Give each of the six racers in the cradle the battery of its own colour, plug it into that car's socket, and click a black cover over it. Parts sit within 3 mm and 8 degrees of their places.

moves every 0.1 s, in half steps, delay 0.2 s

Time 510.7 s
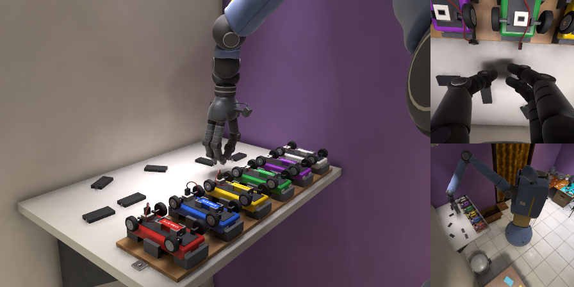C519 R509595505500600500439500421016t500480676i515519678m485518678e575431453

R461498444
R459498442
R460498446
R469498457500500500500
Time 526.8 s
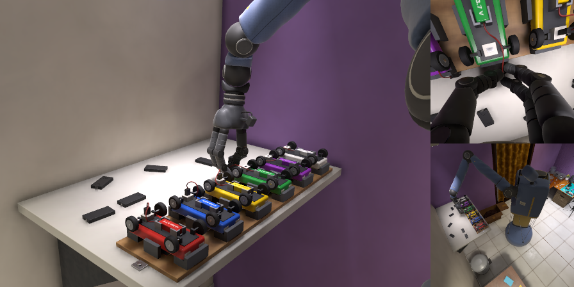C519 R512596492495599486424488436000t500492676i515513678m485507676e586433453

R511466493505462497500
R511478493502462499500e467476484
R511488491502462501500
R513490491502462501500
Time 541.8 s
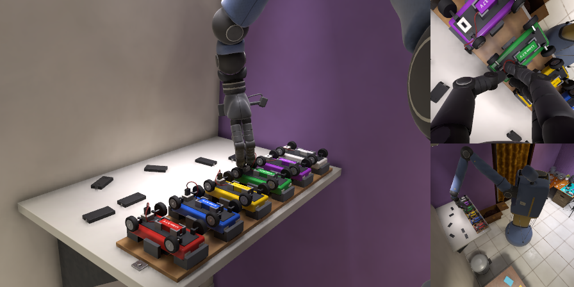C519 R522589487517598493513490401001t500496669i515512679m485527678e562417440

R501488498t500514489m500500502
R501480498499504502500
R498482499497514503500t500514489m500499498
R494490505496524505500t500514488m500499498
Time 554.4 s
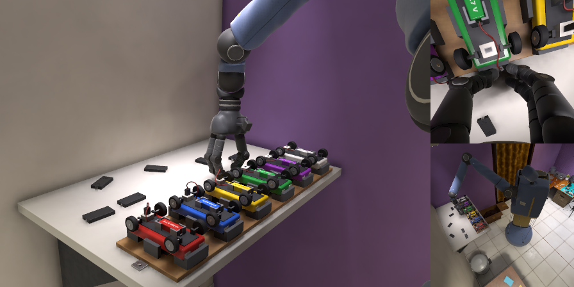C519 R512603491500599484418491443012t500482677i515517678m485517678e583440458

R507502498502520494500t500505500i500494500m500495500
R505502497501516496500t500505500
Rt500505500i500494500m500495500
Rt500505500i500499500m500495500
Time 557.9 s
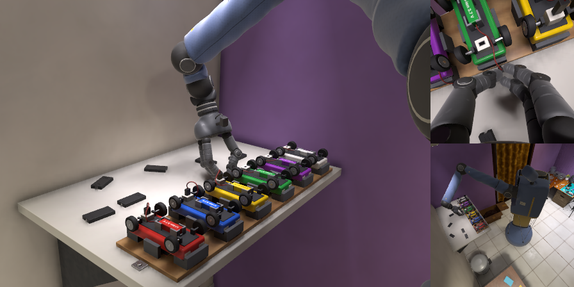C519 R511604492531590470414513451000t500489676i515512679m485506676e559456466

Rt500496500i500504500m500505500
Rt500495500i500504499m500509501
Rt500496500m500511502
Rt500497500m500512503
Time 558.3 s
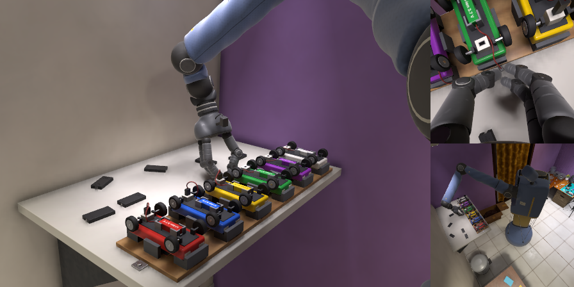C519 R511604492531590470414513451003t500486676i515515679m485508676e559456466

Rm500511503
Rm500510503
Rm500510503
Rm500510503
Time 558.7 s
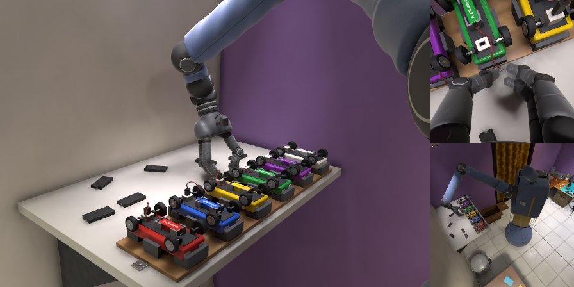C519 R511604492531590470414513451012t500482676i515517678m485516676e559456466

Rm500510504
hold
R503500497503496511500e518490497
R506498495508492523500m500510504e546464487
R510494495512492531500m500510505e560452481
R511492493512492531500m500509504e567458481
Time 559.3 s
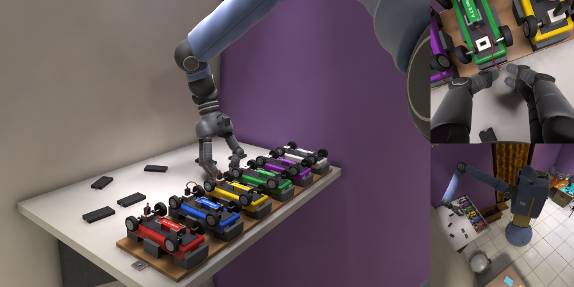C519 R511604492522594474415506448013t500482676i515517678m485518678e564451464

R506494494508494521500
Rm500497499
R500498500501500502500m500493497
Rm500492497
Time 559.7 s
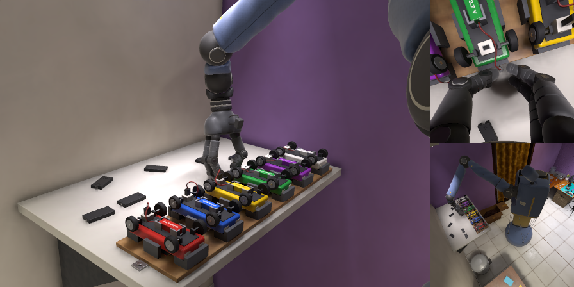C519 R512603491512597480416498445016t500482676i515517678m485524681e574445461

Rt500502500i500498500m500492498
R507496496504506507500t500504500i500496500m500493499
R513498498510514516500t500504500i500496500
R513498498509514513500t500504500i500495500m500495500
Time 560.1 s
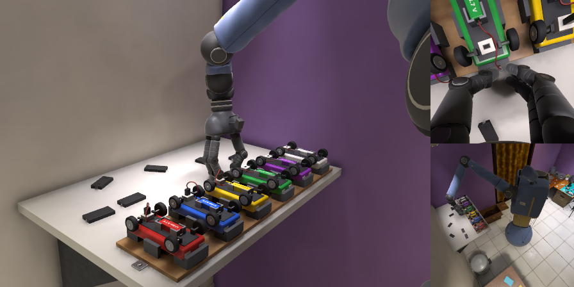C519 R512604492509598481415498447010t500483676i515516678m485515678e577444461

R507496498t500504500i500495500m500495500
Rt500504500i500495500m500495500
Rt500504500i500495500m500495500
Rt500501499i500498499m500499499
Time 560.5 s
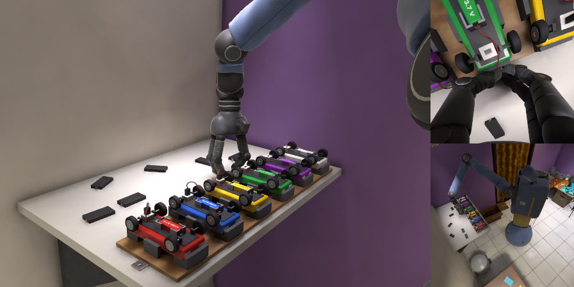C519 R513604492503599484412495452000t500488676i515512679m485509678e584443460

Rt500503498i500496498m500498499
Rt500506497i500494497m500497498
Rt500503498i500495498m500499499
Rt500502500i500496499
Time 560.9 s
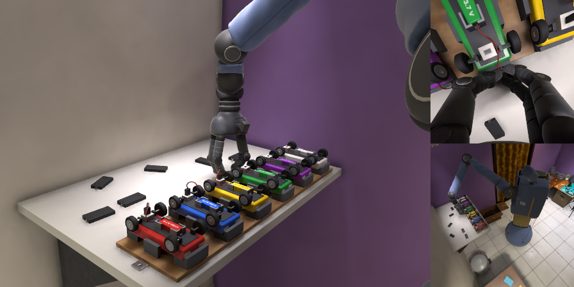C519 R513604492503599484412495452000t500489676i515512678m485507677e584443460

R499496496499498502500t500501500
R495496494498494501500m500501501
R492496491493488502500t500502499
R491496489491484503500
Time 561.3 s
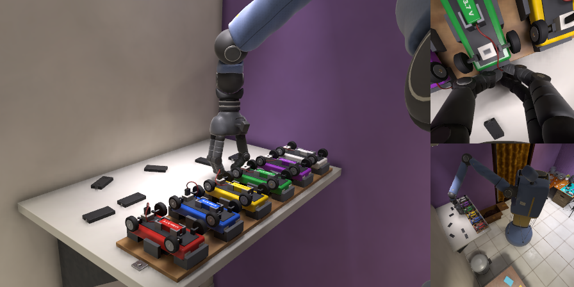C519 R513603491503599483413494450000t500489676i515511679m485506677e583443460

R489496488488482505500
R488496486488482505500
R491498487491486503500
R499500489495490503500
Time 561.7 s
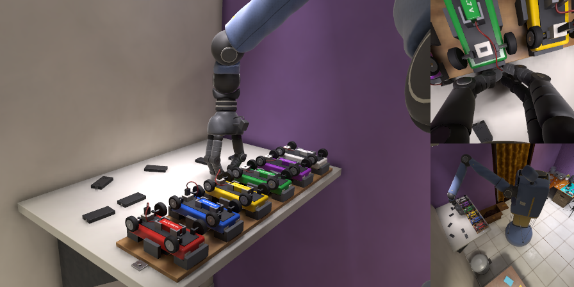C519 R510603489503597475421487441000t500489676i515511679m485507677e581445461

R502500494498496501500
hold
hold
hold
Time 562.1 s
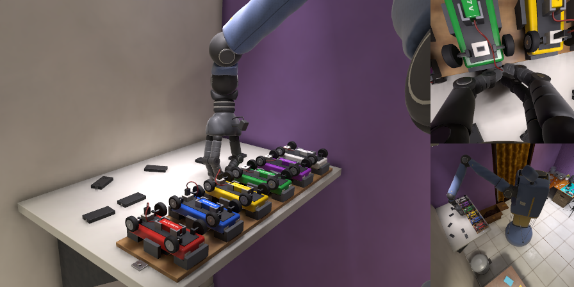C519 R509604488503596473423485438000t500489676i515511679m485507677e580445461

hold
Ri500497499
Rt500501500i500499500
Rt500499500i500501500m500501500
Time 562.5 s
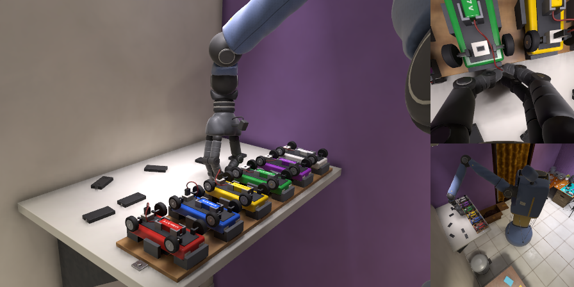C519 R509604488503596473423485438000t500489676i515511679m485507677e580445461

Rt500497500i500503500m500503500
Rt500496500i500504500m500505500
Rt500493500i500506499m500508500
Rm500508500
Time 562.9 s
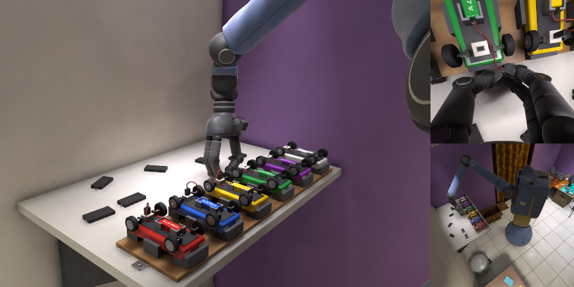C519 R509604488503596473423485438003t500487676i515514679m485509677e580445461

Ri500502500m500506501
hold
hold
hold
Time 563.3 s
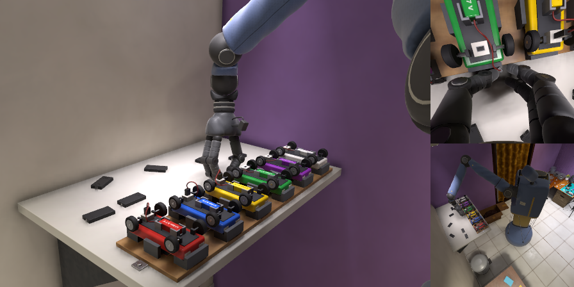C519 R509604488503596473423485438014t500481676i515518679m485517678e580445461

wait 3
R503496497504498501500
R506494495509494505500
R506492495514490508500
R507490496518490510500
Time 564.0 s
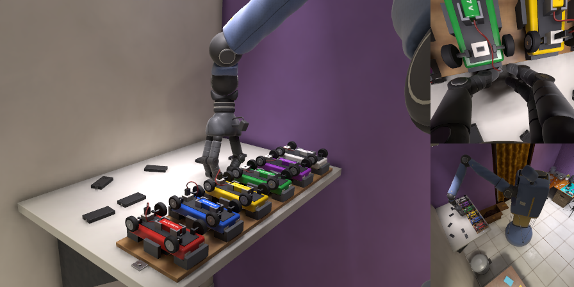C519 R510604488502597476425486436014t500481676i515518679m485517678e581444460

R506492495517492507500
R505494497510494503500
hold
R501498498
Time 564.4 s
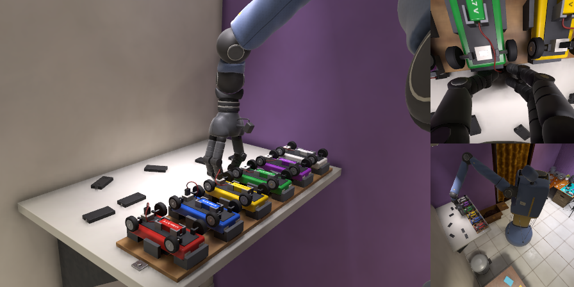C519 R511603487499599486430489430014t500481676i515518679m485517678e584440458

hold
hold
R504496499502500501500t500501501i500496500m500497500
R504496499504500501500t500504501i500494500m500495500
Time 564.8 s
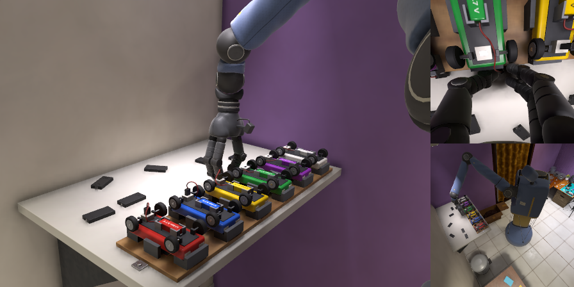C519 R510603487499599486430489430014t500481676i515518679m485517678e584440458

R505496497i500494500m500495500
Rt500505500i500494500m500495500
Rt500506500i500494500m500495500
Rt500506500i500498499m500495500
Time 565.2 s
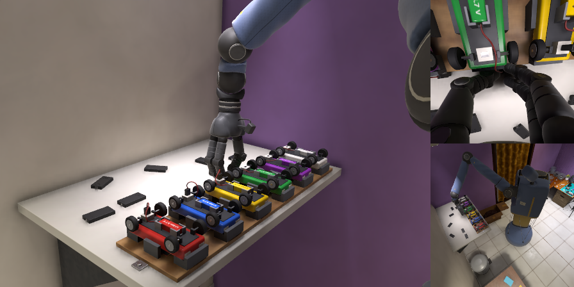C519 R511603487498599488430490430005t500485677i515512679m485512678e585439457

Rt500503500i500497499m500499500
Rt500502498i500494497m500498499
Rt500504497i500491497m500497498
Rt500505497m500496498
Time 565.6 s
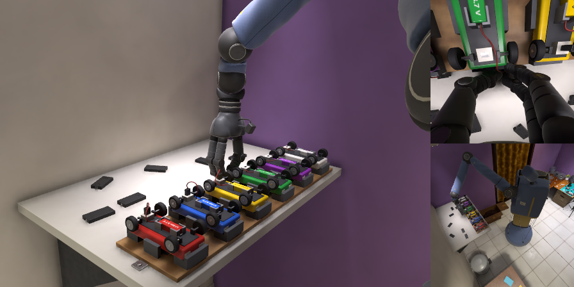C519 R511603487498599488430490430000t500489677i515511679m485508678e585439457

Rt500506498i500491497
Rt500506498m500498499
hold
R501496498
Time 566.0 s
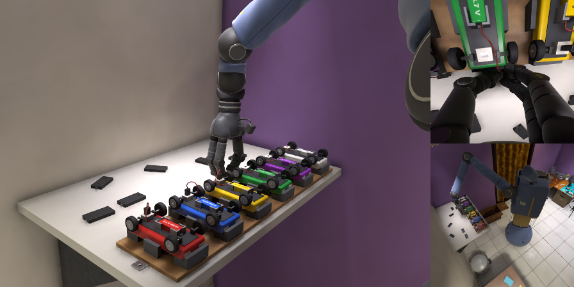C519 R511603487498599488430490430000t500490676i515511679m485506676e585439457

R498494499
R498488499
R498480499
R499472502
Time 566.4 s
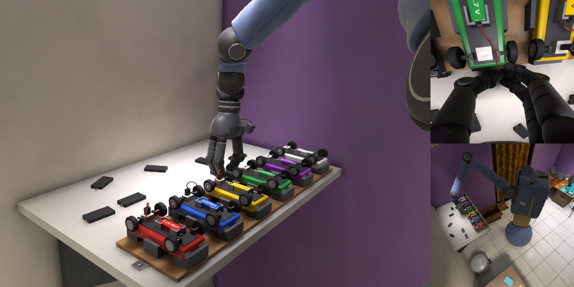C519 R510602488498599488430490430000t500490676i515511679m485505676e585439457

R501468502
R502476501
hold
hold
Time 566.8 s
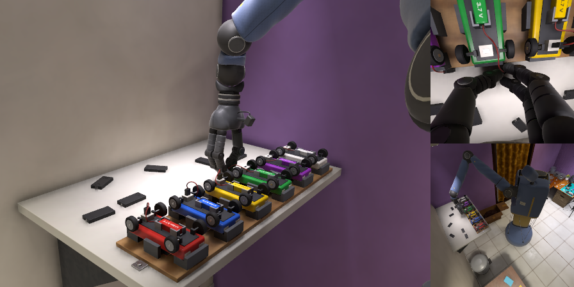C519 R510597488498599488430490430000t500490676i515511679m485505676e586436455

hold
R502496499
R502492499500498500500
R506474500500484500500
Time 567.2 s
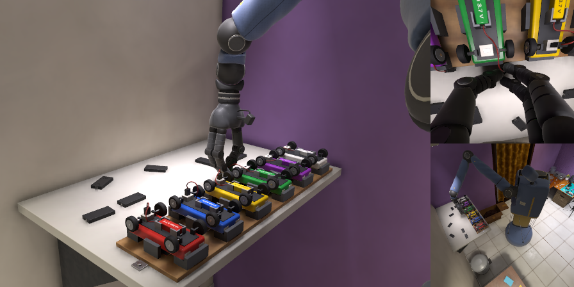C519 R510597488498599488430490430000t500490676i515511679m485505676e586436455

R510458501500470500500
R512452502502462501500
R513460498501460498500
R514472496501462498500
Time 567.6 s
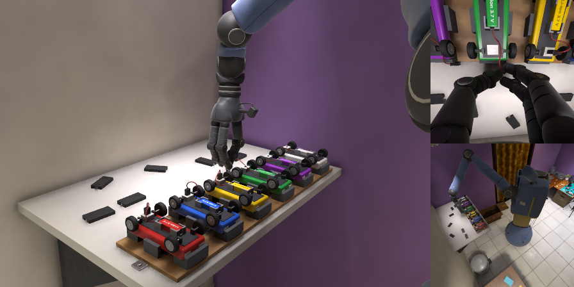C519 R512590489501599488444491418000t500490676i515511679m485505676e584430451

R514484494501464498500
R515490492501464498500
R515490492501464498500e466484490
R515490492499466498500
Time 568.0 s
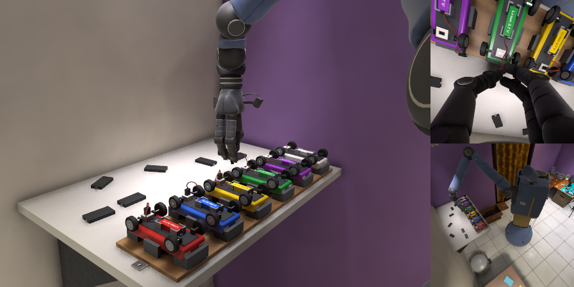C519 R515587488505599489469492405000t500490676i515511679m485505676e580424447

R516490490499466498500
R515492492499466498500
R515492492499468496500
R512496493499472496500
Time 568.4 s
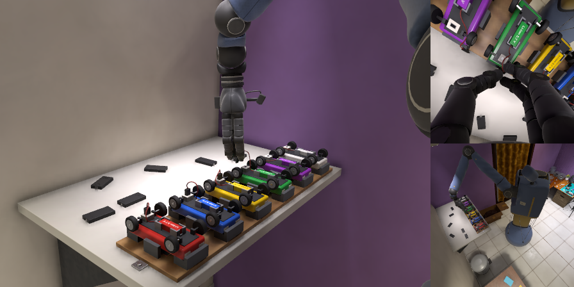C519 R518585486510599491497491400000t500490676i515511679m485505676e574420443

R510498495501478498500
R508498494501482498500
R510498495501482496500
R508500494501482496500
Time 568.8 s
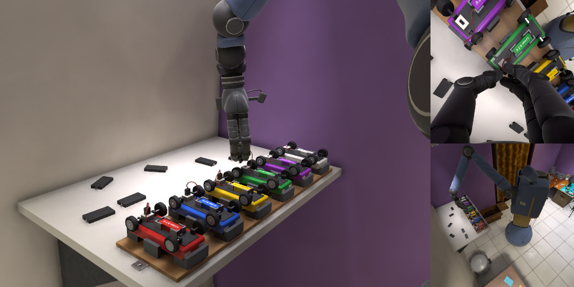C519 R520586486514599493511491401000t500490676i515511679m485505676e570417441

R506500494501482498500
R508500494499484498500
R508500494499486498500
R506500495501490498500
